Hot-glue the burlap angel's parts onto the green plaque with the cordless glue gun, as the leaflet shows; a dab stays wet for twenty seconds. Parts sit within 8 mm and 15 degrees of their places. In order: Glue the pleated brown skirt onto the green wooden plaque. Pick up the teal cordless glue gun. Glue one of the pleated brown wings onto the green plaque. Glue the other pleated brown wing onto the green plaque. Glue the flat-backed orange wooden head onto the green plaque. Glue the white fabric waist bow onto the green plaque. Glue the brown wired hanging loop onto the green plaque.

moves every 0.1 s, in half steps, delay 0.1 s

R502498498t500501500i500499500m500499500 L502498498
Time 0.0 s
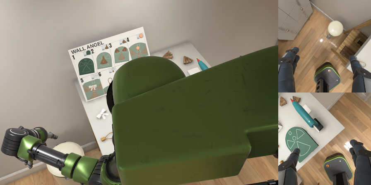C550 R590756475490595529595518475126t500425646i512574647m488574647e609708367 L385757395483598512558500581126t500575645i512426647m488426647e465704342

R488498492504494500500t500509500i500491500m500491500 L494490496502504504500
R467494479508482498500t500512500i500488500m500488500 L482476491506510510500
R437490462514468499500t500511499i500489499m500489499 L467460485511516518500
R410486445520452497500t500510499i500490499m500490499 L455446480515522525500
R391482432524442499500t500511500i500489500m500489500 L451444478517524525500
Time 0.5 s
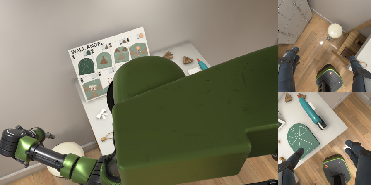C550 R582755471486593533598518489102t500439645i512559647m488559647e607709363 L381752393477596518563501577126t500575645i512426647m488426647e464704341

R379480425526434499500t500512500i500488500m500488500 L455448480515522523500
R373480423526432501500t500503500i500498500m500498500 L468462487511516516500
R371478425526430503500t500506500i500496500m500496500
R375480427524432507500t500501500i500499500m500499500 L494488498
R383480431522434509500t500505500i500496500m500496500
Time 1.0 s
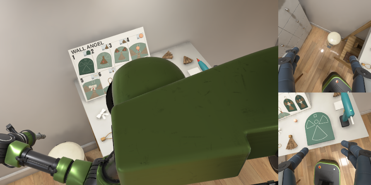C550 R557751457470587540592516535082t500450645i512549647m488549647e605710356 L374745391469591528571503570126t500575645i512426647m488426647e462703339

R398482438520442511500t500503500i500497500m500497500 L502496498500500502500
R418484449516452511500t500503500
R443488462510466508500t500507500i500495500m500495500
Rt500501500i500499500m500499500 L502498498
Rt500498500
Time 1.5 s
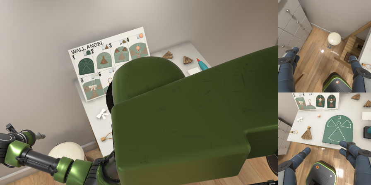C550 R541749448454581537577515562072t500456645i512545647m488545647e604710355 L374745391468591528571503570126t500575645i512426647m488426647e462703339

Rt500497500
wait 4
R504498496 L504496496
hold
L504496496
hold
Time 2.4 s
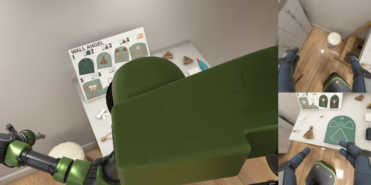C550 R540749447453581536575516564075t500453646i512546647m488546647e604710355 L374745391468591528571503570126t500575645i512426647m488426647e462703339

hold
hold
B502496501
B505491503
B509484505
R508500502 B512477506
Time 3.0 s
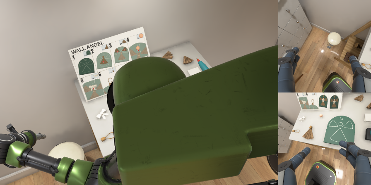C550 R541748448453581536575515564075t500453646i512546647m488546647e606710356 L375745391468591528571503571126t500575645i512426647m488426647e464703340

B516470507
B519465509
B522460511
B525455513
B528450514
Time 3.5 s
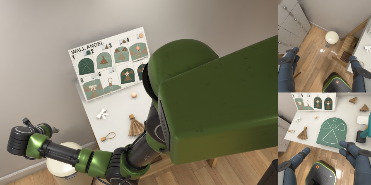C550 R555748461451581534573516567075t500453646i512546647m488546647e623710372 L392745398467591526568503573126t500575645i512426647m488426647e482703350

B530446515
B532442516
B533439516
B535437517
B536436518
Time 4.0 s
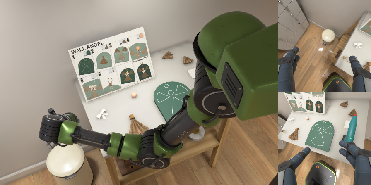C550 R572748480450581531569516571075t500453646i512546647m488546647e642710392 L412745409466591524564503577126t500575645i512426647m488426647e502703363

B537435518
B536434518
B536434518
B536435518
B535436517
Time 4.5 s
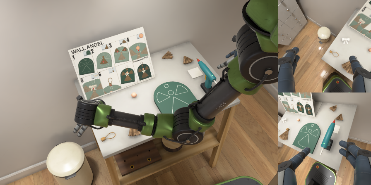C550 R592748504448581528564516575075t500453646i512546647m488546647e667710421 L437745423464591522559503581126t500575645i512426647m488426647e529703384

B534438517
B532441516
B531445515
B528449514
B526454513
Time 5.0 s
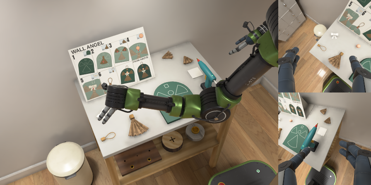C550 R610749528446581525560516579075t500453646i512546647m488546647e689710449 L459745438463591520554504584126t500575645i512426647m488426647e554703404

B523459512
B520464510
B516469509
B513475507
B510482505
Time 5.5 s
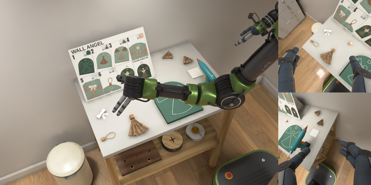C550 R619749543445581522557516581075t500453646i512546647m488546647e703710469 L473745447462591518551504586126t500575645i512426647m488426647e569703418

B506488503
B503495501
hold
hold
hold
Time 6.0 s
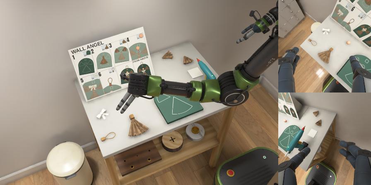C550 R621748546445581522556516581075t500453646i512546647m488546647e706710474 L475745449462591518550504586126t500575645i512426647m488426647e573703422

hold
hold
hold
hold
hold
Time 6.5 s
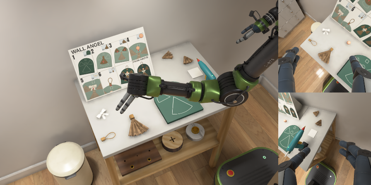C550 R621749546445581522556516581075t500453646i512546647m488546647e706710474 L475745449462591518550504586126t500575645i512426647m488426647e573703422

hold
R502500498 L502500498
R504510500e500510502 L504508500e500510500
R504522500e500524502 L504520500e500524500
R504538500e500540502 L504538500e500540500
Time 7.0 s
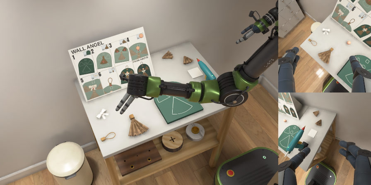C550 R621749546445581522556516581075t500453646i512546647m488546647e706710474 L475746449462591518550503586126t500575645i512426647m488426647e573703422

R502552498e500550502 L502552500e500550500
R502566498e500556500 L502566498e500556500
R502566498e500558500 L502564498e500558500
R502562498e500558502 L502560498e500558500
R502558500e500558502 L504556498e500558500
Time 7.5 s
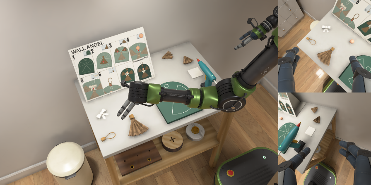C550 R621760546445581522556516581075t500453646i512546647m488546647e706720474 L475757449462591518550503586126t500575645i512426647m488426647e573713422

R504558500e500558502 L504556498e500558500
R504558500e500558502 L504556498e500558500
R504556498e500558502 L502556500e498558500
R502556498e500558502 L502554500e498558500
R502558498e500558502 L502556500e498558500
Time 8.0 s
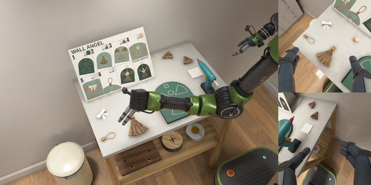C550 R621772546445581522556516581075t500453646i512546647m488546647e706731474 L475768449462591518550503586126t500575645i512426647m488426647e573724422

R502556498e500558502 L502554498e498558500
R502556500e500558502 L502556498e500558500
R502554500e500558502 L502554498e498558500
R502554500e500558502 L502554498e498558500
R502548498e500558502 L502546500e498558500
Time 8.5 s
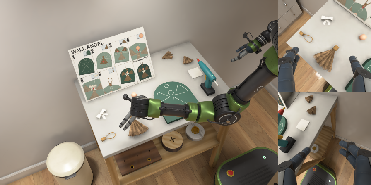C550 R621783546445581522556516581075t500453646i512546647m488546647e706742474 L475780449462591518550503586126t500575645i512426647m488426647e573735422

R502538498e500550502 L504536500e498550500
Re500534502 Le498534500
hold
L502502498
hold
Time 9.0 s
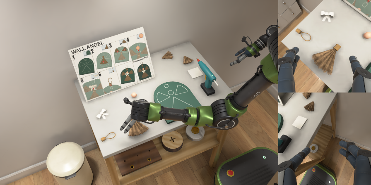C550 R621789546445581522556516581075t500453646i512546647m488546647e706751474 L475785449462591518550503586126t500575645i512426647m488426647e573744422

L502500498
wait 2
R492500490504490504500 L502498502494508508500t500492500i500508500m500508500
R479500477508478506500 L500496504487520518500t500488500i500512500m500512500
R461500461514462513500 L500494506479532527500t500489500i500511500m500511500
R448500446517450519500 L500490508475544535500t500489500i500511500m500511500
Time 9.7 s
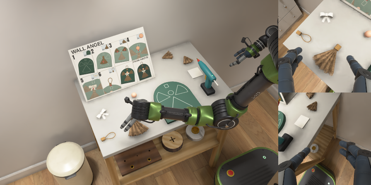C550 R619789544442579521551515585075t500453646i512546647m488546647e706751475 L475785449459590517555509583113t500566646i512436647m488436647e574744422

R438500436519444525500 L500488512469550539500t500489500i500511500m500511500
R433498431519440531500 L502488512467556539500t500489500i500511500m500511500
R431498431517438535500 L501486514463558539500t500489500i500511500m500511500
R432496433515438537500 L503484514461560537500t500489500i500511500m500511500
R436496436510438540500 L503486514459560534500t500489500i500511500m500511500
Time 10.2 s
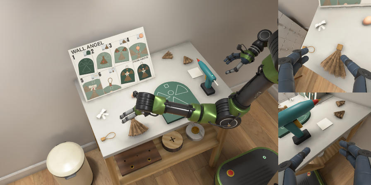C550 R606789532425566504513509599075t500453646i512546647m488546647e703750477 L474783452443580516573541555080t500549646i512452647m488452647e577746424

R440494438506440542500 L505486514459560530500t500489500i500511500m500511500
R446490442502444542500 L504488512457560528500t500489500i500512500m500512500
R454488448500450542500 L502486512457562526500t500488500i500512500m500512500
R464490457499458536500 L502490510455562524500t500497499i500502499m500502499
R471494467499468528500 L502490510453562520500t500493498i500505499m500505499
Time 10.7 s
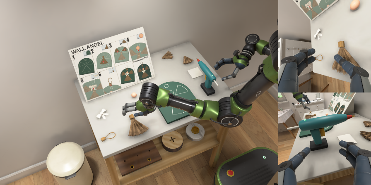C550 R594787520413543475473503596075t500453646i512546647m488546647e694748486 L474781455434573520575566508047t500532646i512469647m488469647e580747426

R483496477499480518500 L502492510453562518500t500498500i500501500m500501500
L500492510451562516500t500495500i500504500m500504500
L498494508451562514500t500499500
L498494508452562512500t500498500
L498496508452562510500t500495499i500504499m500504499
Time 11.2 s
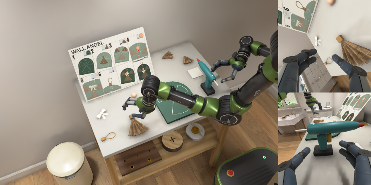C550 R591787516413534465462500593075t500453646i512546647m488546647e689745490 L473780457435572525559568457039t500528645i512472646m488472646e581747429

L498498508454564508500t500499500i500501500m500501500
L498500508454564506500t500501500
L498502508454566504500t500503501
L498504508456566502500
L500506508456566502500
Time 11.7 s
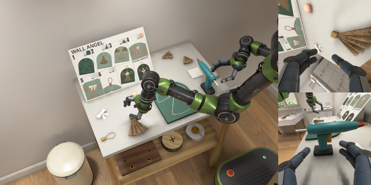C550 R591787516413534465462500593075t500453646i512546647m488546647e689745490 L472780458443578528528550418037t500528645i512473646m488473646e580746431

L500506508458568500500
L502508508460570500500
L502510506462570499500
L502514506464570499500
L504514506466572501500
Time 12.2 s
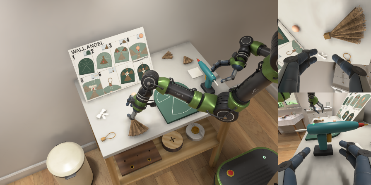C550 R591787516413534465462500593075t500453646i512546647m488546647e689745490 L472783460459586529481523404038t500528646i512473646m488473646e579746432

L504516506466572501500
L506518506468574503500
L504518506470574503500
L504518506474574507500
L504518506478574509500
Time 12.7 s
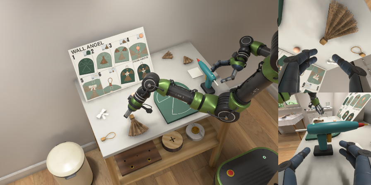C550 R591787516413534465462500593075t500453646i512546647m488546647e689745490 L473786462471592527441505419038t500528646i512473646m488473646e580746432

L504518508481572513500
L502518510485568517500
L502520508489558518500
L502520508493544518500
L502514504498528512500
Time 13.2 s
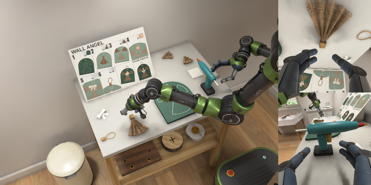C550 R591787516413534465462500593075t500453646i512546647m488546647e689745490 L473790464475593529412491454038t500528646i512473646m488473646e584748430

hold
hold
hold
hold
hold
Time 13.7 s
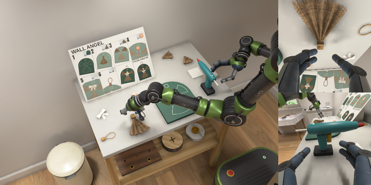C550 R591787516413534465462500593075t500453646i512546647m488546647e689745490 L473792464474592530408487462038t500528646i512473646m488473646e586748429

hold
hold
L518490511500502502500
L535484521500504502500
L557484536500508502500
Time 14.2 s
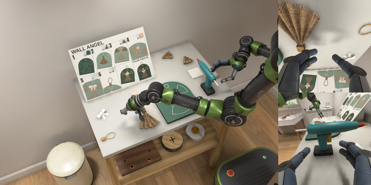C550 R591787516413534465462500593075t500453646i512546647m488546647e689745490 L474791465474592531408487463038t500528646i512473646m488473646e586748429

L570492543500510500500
L567502541
L555508530502506498500
L535508517
hold
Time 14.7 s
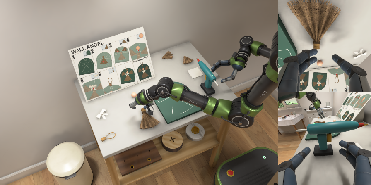C550 R591787516413534465462500593075t500453646i512546647m488546647e689745490 L485791472475592532407486467038t500528646i512473646m488473646e594750428

hold
hold
hold
R486508493 L506514502498500494500
R470516487 L510532506495500486500
R459522480 L512544508493500480500
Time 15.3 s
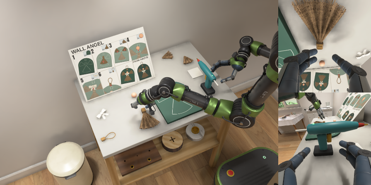C550 R591787516413534465462500593075t500453646i512546647m488546647e689745490 L486792473477592532406488468038t500528646i512473646m488473646e596751427

R457522480 L512546508491500480500
R461520482 L512540506491500482500
R467518483500498500500 L512534504493500484500
R473514485 L508520504
R476512487
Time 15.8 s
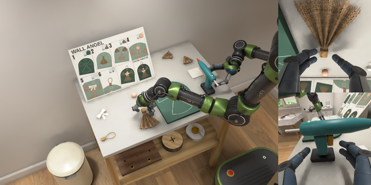C550 R582791513413534464462500593075t500453646i512546647m488546647e683743493 L488801474488596527405498468038t500528646i512473646m488473646e591749430

R484508491
hold
hold
hold
hold
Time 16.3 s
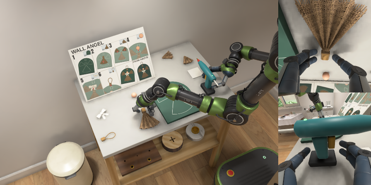C550 R579793511413534464462500592075t500453646i512546647m488546647e680741494 L489802475491596526405500468038t500528646i512473646m488473646e590749430

Rt500505500i500495500m500495500 Lt500495500i500504500m500504500
hold
Rt500505500i500495500m500495500 Lt500495500i500504500m500504500
Rt500505500i500495500m500495500 Lt500495500i500504500m500504500
Rt500505500i500495500m500495500 Lt500495500i500504500m500504500
Rt500505500i500495500m500495500 Lt500495500i500504500m500504500
